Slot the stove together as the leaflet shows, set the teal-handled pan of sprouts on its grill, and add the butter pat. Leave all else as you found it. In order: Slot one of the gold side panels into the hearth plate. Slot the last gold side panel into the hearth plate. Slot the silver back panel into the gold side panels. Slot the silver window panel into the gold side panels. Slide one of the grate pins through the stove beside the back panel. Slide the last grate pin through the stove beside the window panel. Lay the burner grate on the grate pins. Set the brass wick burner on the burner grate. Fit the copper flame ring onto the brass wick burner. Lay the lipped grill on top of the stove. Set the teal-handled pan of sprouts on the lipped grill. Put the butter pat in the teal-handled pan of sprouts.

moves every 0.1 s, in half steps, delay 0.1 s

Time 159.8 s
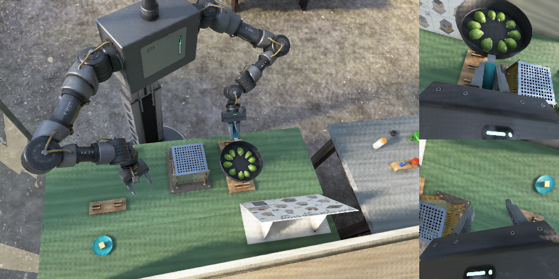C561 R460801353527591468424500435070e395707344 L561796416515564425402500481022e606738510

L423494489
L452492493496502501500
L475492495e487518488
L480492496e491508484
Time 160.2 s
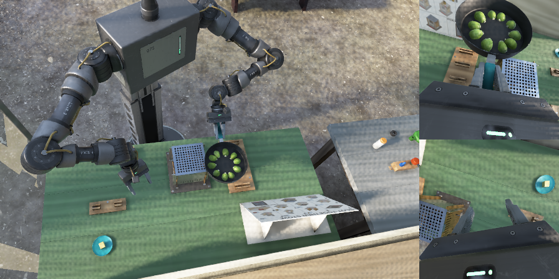C561 R460801352528591468424501435070e395707344 L544796415514564425402500482022e599748499

L481490493e490510482
L481490493e486522493
L478490493e485524492
L461488485495502504500e489474441
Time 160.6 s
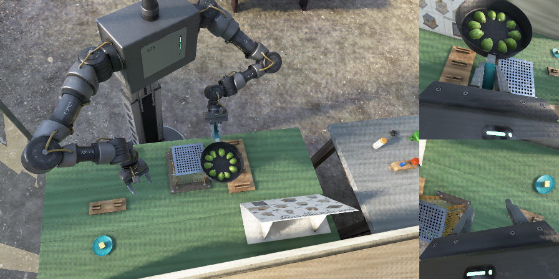C561 R460801353527591468424500435070e395707344 L540796415514564424402500482022e598749497

L459490485e498392374
L475492489496500498500e489344342
L471498496e470406378
L442496497e449480412
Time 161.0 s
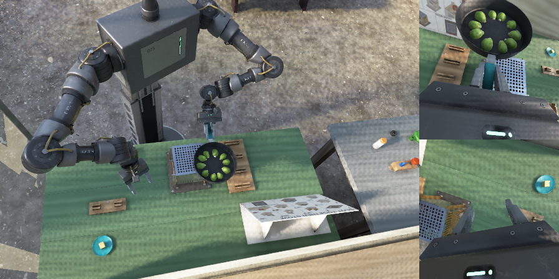C561 R460801353527591468424500435070e395708344 L533796414512564424402498482022e597737478

L415508512e436532431
R500498506 L418514527e434526428
L427524538e434530438
L435532544e435538451
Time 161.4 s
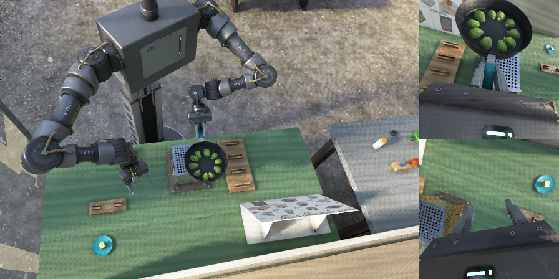C561 R460801353527591468424500435070e395707344 L521799416514563424402499481022e586739464

L443540551e440552470
L452540551e446560488
L462542548
L471538537
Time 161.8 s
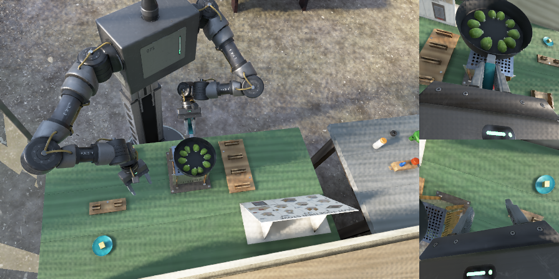C561 R460802352528591469424501435070e395707344 L509807425514563424402499482022e575749459

L484536521e470534499
L492530509e482530507
L498518501e491516505
Le493502498
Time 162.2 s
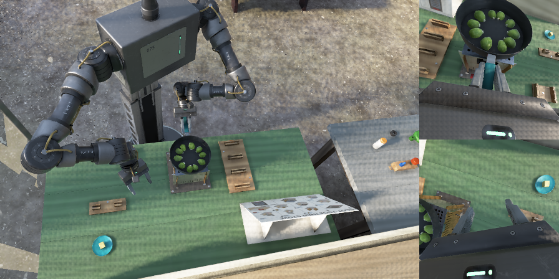C561 R460801353528591468424500435070e395707344 L505814430513564424402499482022e569757459

L498498501496500498500e496498495
Le496498495
Le496498495
Le497496497
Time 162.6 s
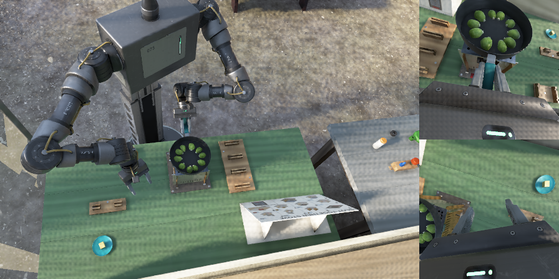C561 R460801353527591468424500435070e395707344 L505815431514563424402499482022e568758459

Le497496497
Le499496496
Le499496496
Le499496496
Le499496496
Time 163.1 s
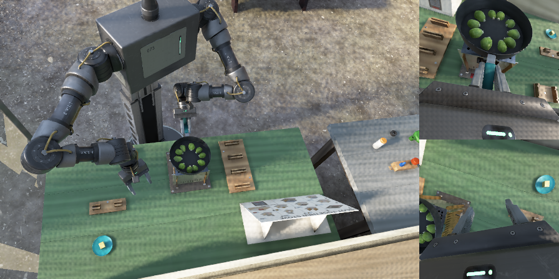C561 R460801353528591468424500435070e395707344 L505815430514563424402500482022e568757459

L498496501e497498497
Le497498497
Le497498497
Le499496496
Le499496496
Le499496496
Le499496496
Le498496494
L498504501e494496492
L498516504497500497500e486496486
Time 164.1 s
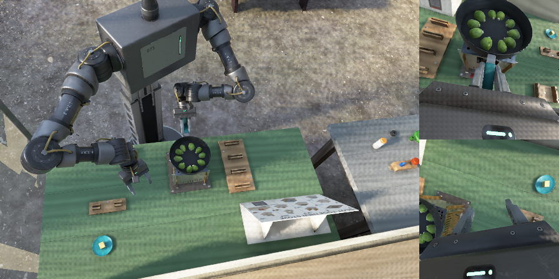C561 R460801353528591468424500435070e395707344 L505815431514563424402499482022e568758459

L498522504
L498520501
L500512500
hold
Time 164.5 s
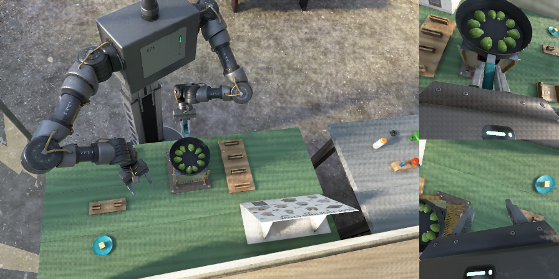C561 R460801353528591468424500435070e395707344 L505819431514564424402501482022e566758457

hold
hold
hold
L498500501
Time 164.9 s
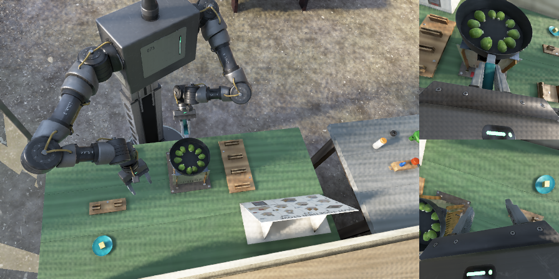C561 R460801353528591468424500435070e395707344 L505820431514563424402500482022e565757457

L498506501
L498508501
L500498500
hold
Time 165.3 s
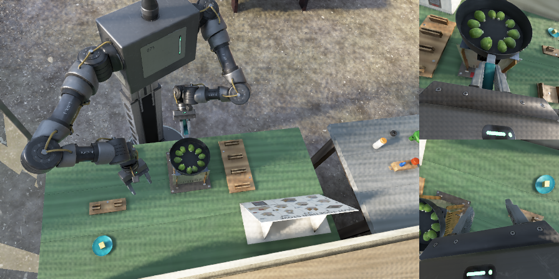C561 R460801353528591468424500435070e395707344 L505820431515562423402500482022e564757456

hold
hold
hold
hold
L500500500502500499524
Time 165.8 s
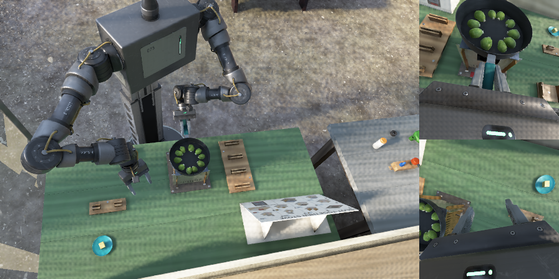C561 R460801353528591468424500435070e395707344 L505820431514563424402500482022e564757456

hold
hold
L500500500
hold
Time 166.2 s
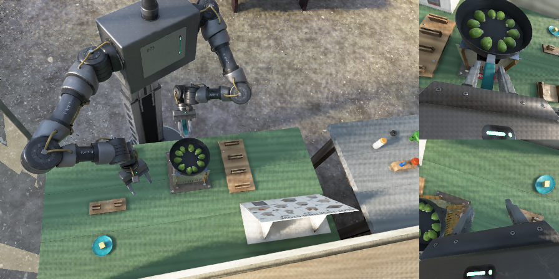C561 R460801353528591468424500435070e395707344 L505820431514563424402501482046e565757457

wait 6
L501500502
hold
hold
L500500500
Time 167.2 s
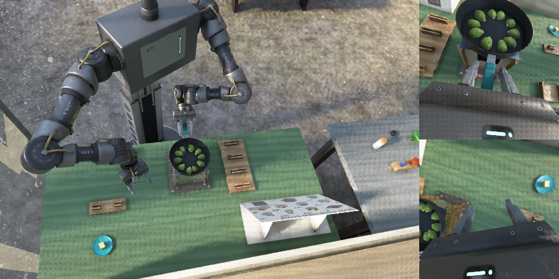C561 R460801353528591468424500435070e395707344 L505820431514564424402501482046e565757457

hold
R497502497500500500469 L498496501
R481512484500502500500 L498476507
R466526469500504500500 L500454513500500500524
R446538454500506500500 L508442512
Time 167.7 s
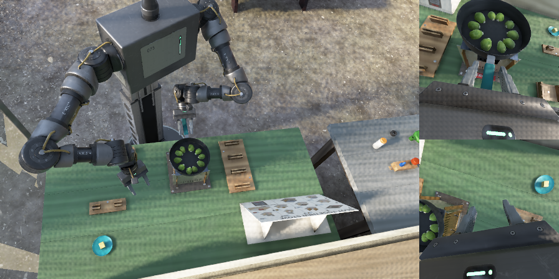C561 R457804350527591468423500436044e389709345 L505816432514564424402501482046e568759460

R435546442500508500500 L521446503504502499500
R428550437500508500500 L550468481509506498500
R429552435499508498500 L578490462513508497500
R431550438499508498500 L595498454513508497500e586424540
